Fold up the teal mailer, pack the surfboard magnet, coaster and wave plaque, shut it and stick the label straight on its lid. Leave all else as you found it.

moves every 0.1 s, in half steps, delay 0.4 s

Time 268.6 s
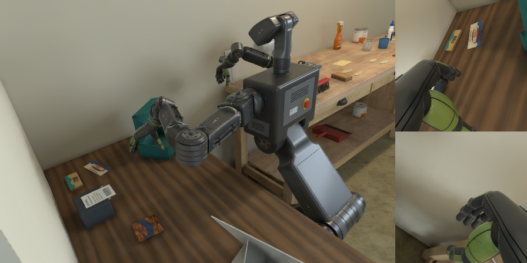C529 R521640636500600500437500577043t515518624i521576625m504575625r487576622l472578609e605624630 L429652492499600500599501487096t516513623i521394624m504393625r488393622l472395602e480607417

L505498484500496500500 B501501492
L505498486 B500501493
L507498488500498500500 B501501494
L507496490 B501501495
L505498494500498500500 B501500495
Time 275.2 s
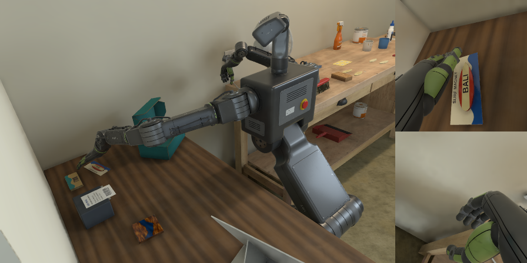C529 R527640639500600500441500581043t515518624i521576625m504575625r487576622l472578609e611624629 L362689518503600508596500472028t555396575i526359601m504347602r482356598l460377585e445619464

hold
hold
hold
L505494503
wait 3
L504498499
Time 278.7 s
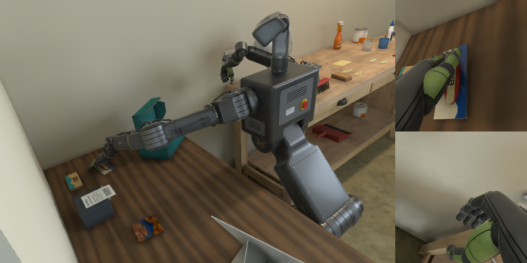C529 R527640639500600500441500581043t515518624i521576625m504575625r487576622l472578609e611624629 L372695520503600508590501457029t555396574i526358599m504346601r482355597l460377585e446620460

L538500489499518498500i501498495m501503503
L540498486499518498500i501497494
L539498484499518498500i500497494m500503504
L535500483499518498500i499500501
L527500486499514498500i499501502m500503504
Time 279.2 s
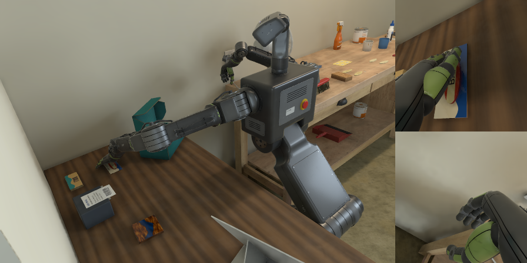C529 R527640639500600500441500581043t515518624i521576625m504575625r487576622l472578609e611624629 L382695519504600508582501442030t555396574i527357598m505346601r482355597l460377585e449617453

L517498489498510499500i499502504m500503504
Lm500503503
Li500501502m501502503
Li500501501m501503503
hold
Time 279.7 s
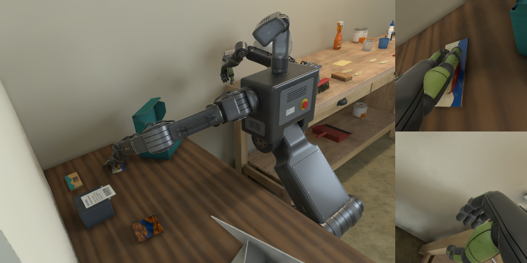C529 R527640639500600500441500581043t515518624i521576625m504575625r487576622l472578609e611624629 L390696515505600507572501431031t555396574i527355595m504345601r482355597l460377585e452614447

L502492501500502500500
L500480506498508501500m500505505
L497472511496516501500
L494480516497522503500m500501500
L494490521497526505500m500498498
L494496521496528507500m500497497
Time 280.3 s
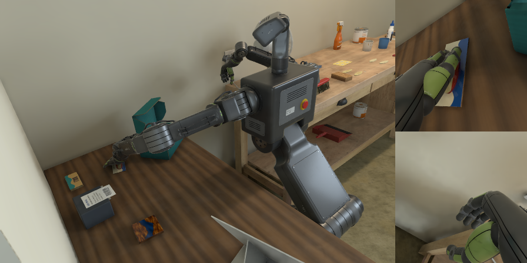C529 R527640639500600500441500581043t515518624i521576625m504575625r487576622l472578609e611624629 L390695515505600506571501429030t555396574i527357597m505346601r482355597l460377585e452614446

L493498519496528507500
L493498519495528506500
L495500518497526505500
L498504513497518505500
L500508506499510502500
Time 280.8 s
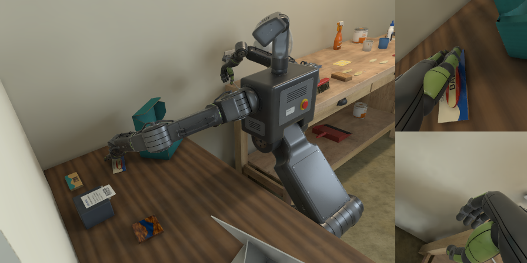C529 R527640639500600500441500581043t515518624i521576625m504575625r487576622l472578609e611624629 L388692519503600502555500416029t555396574i527357597m505348603r482355597l460377585e450616450

hold
hold
hold
L502498499
L502502499
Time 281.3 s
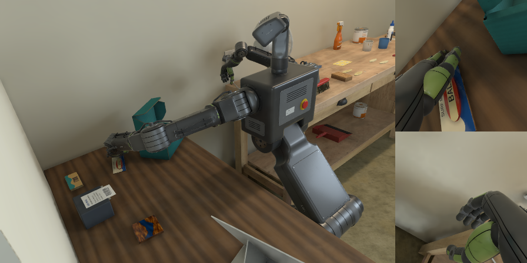C529 R527640639500600500441500581043t515518624i521575625m504575625r487576622l472578609e611624629 L386694523499600499537500407029t555396574i527357597m505347602r482355597l460377585e448619455

L502506499
L502506499
L502506499
L502508501
L502496499
hold
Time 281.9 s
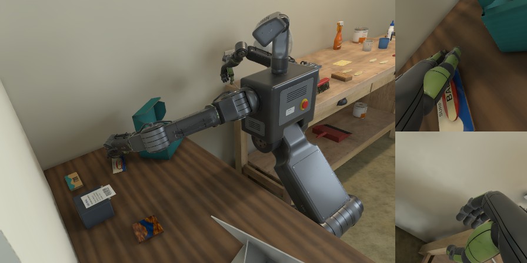C529 R527640639500600500441500581043t515518624i521576625m504575625r487576622l472578609e611624629 L386695523499600499537500407029t555396574i527357597m505347602r482355597l460377585e448619456

L502496499m500502502
hold
Lm500501502
Lm500502503
Lm500501502
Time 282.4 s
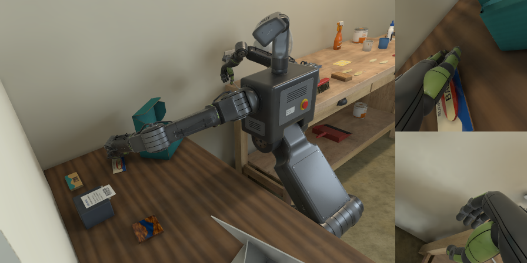C529 R527640639500600500441500581043t515518624i521576625m504575625r487576622l472578609e611624629 L386695523499600500537500407030t555396574i527357597m505346601r482355597l460377585e448619456

L503498495
L503502491
L507500483498502501500m500502502
L510498476498504501500
L513498467498506501500
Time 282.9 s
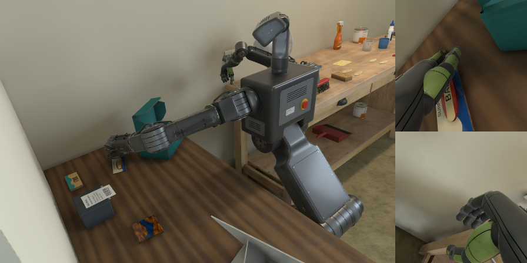C529 R527640639500600500441500581043t515518624i521576625m504575625r487576622l472578609e611624629 L386695523499600500537500407030t555396574i527357597m504346602r482355597l460377585e448620456

L517500459500508500500
L518500455499510498500
L518498455498510499500m500503503
L518498457498510499500
L518500457499510498500
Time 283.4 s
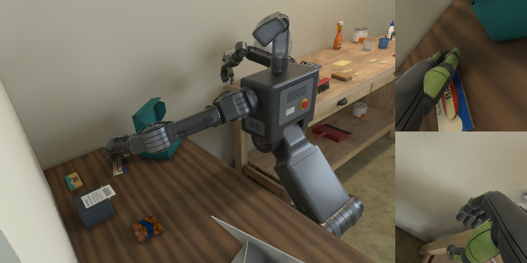C529 R527640639500600500441500581043t515518624i521576625m504575625r487576622l472578609e611624629 L389696516498600500533501406030t555396574i527356597m504346601r482355597l460377585e450617451

L518500457500508500500m501503504
L518500455498508501500
L518498457498510499500
L518500457498510499500
L517500457498510499500m500503503
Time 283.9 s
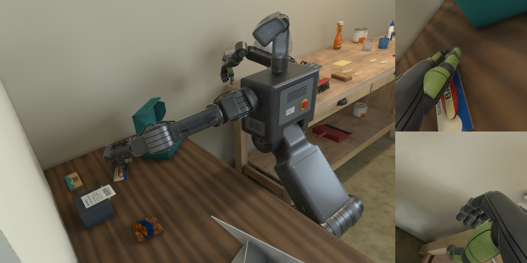C529 R527640639500600500441500581043t515518624i521576625m504575625r487576622l472578609e611624629 L393696504498600501525501403030t555396574i527356597m504346601r482355597l460377585e453613444

L517500457498510499500
L516500462498508499500
L513500473m501504504
L508500485498502501500
hold
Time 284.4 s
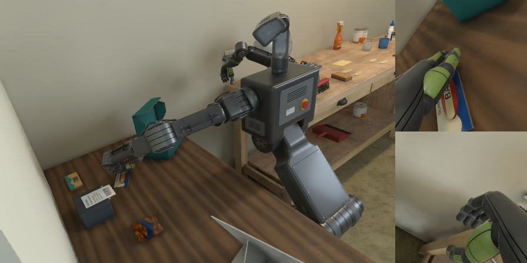C529 R527640639500600500441500581043t515518624i521575625m504575625r487576622l472578609e611624629 L397696494498600500516501401030t555396574i527356597m504346601r482355597l460377585e456610441

L502500499498502499500
Lm501504504
hold
Lm501504505
Lm501505506
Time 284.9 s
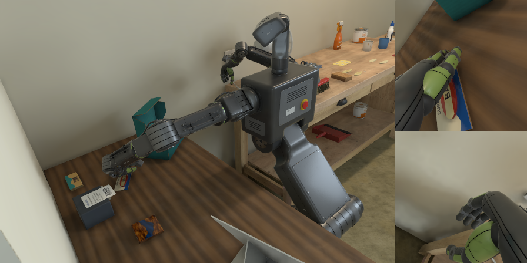C529 R527640639500600500441500581043t515518624i521575625m504575625r487576622l472578609e611624629 L398696489498600500514501401030t555396574i527356597m504347601r482355597l460377585e457608438

Lm501504505
Le503508495
Re502500499 L504502499e503512495
Le501512496
L502502501m501504504
Re498500499 Le501512498
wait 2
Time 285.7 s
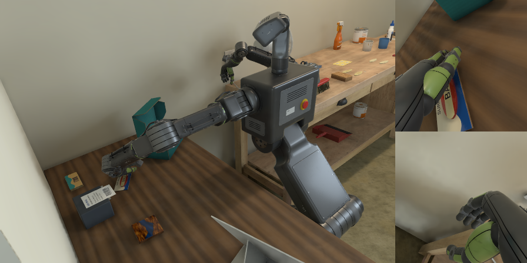C529 R527640639500600500441500581043t515518624i521576625m504575625r487576622l472578609e611624629 L398696489498600500513501401030t555396574i527356597m504346602r482355597l460377585e458609438

Re502500499 L504502499498500499500e501512498
Le504514499
Lm501504505
Re500500500 Le502512499
L502502501
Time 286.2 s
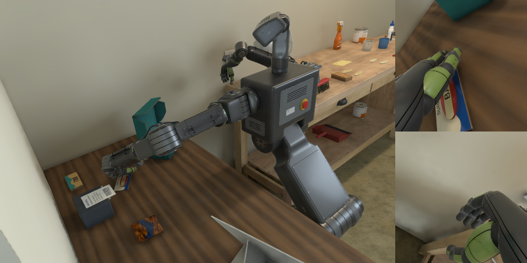C529 R527640639500600500441500581043t515518624i521576625m504575625r487576622l472578609e611624629 L398696489498600501513501401030t555396574i527356597m504347602r482355597l460377585e458611437

Lm502505505r500501501e502514499
hold
Le502514501
Lm502504505r501501502
Le502510501
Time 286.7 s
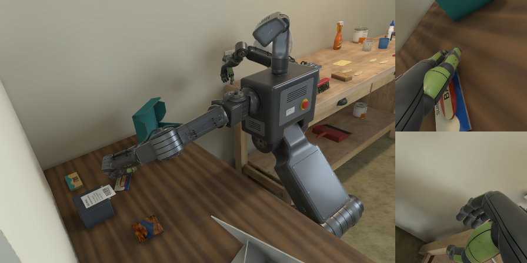C529 R527640639500600500441500581043t515518624i521575625m504575625r487576622l472578609e611625629 L398696489498600501514501401030t555396574i527356597m504346602r482355597l460377585e460615435

Lr501500501
hold
Lr500500499
Lm502503504
L501484504496490499500
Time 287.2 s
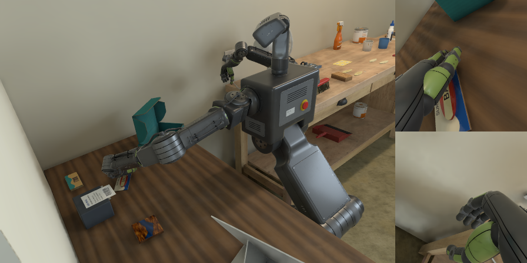C529 R527640639500600500441500581043t515518624i521576625m504575625r487576622l472578609e611624629 L398696489498600501514502401030t555396574i527356597m504346602r482355597l460377585e461617434

L498458509495474497500m502505505r500500499e514492483
L495446512498460499500m501502502r499497497
L497454509498450501500m499499498r499497496
L497468505500446500500m499496495
L495472506500446500500
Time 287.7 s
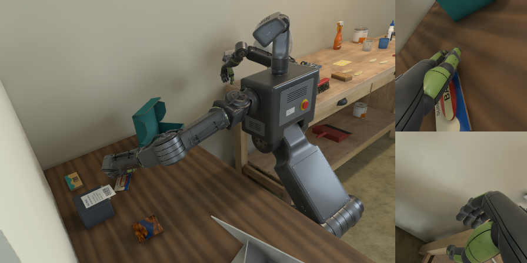C529 R527640639500600500441500581043t515518624i521576625m504575625r487576622l472578609e611624629 L399694489498600500519501402029t555396574i527356597m506349605r483357600l460377585e463618432

L495476506500446500500r500497496
L497478505502444499500m499499499r500497496
L497478505502444499500e507494494
L497478505500446500500e500502500
L497478505500444500500e493502506
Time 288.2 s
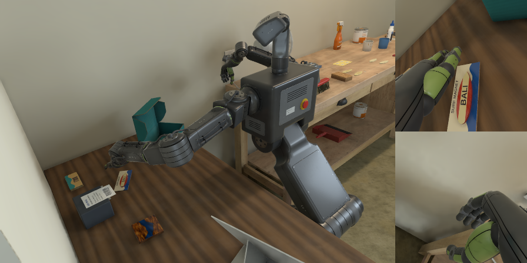C529 R527640639500600500441500581043t515518624i521576625m504575625r487576622l472578609e611624629 L397685491499600499558500418029t555396574i527356597m505348603r482357600l460377585e468615427

L497478505500444500500e490502509
L497478505500444500500
L495478506500444500500
L497480505500454500500
L499486502500466500500
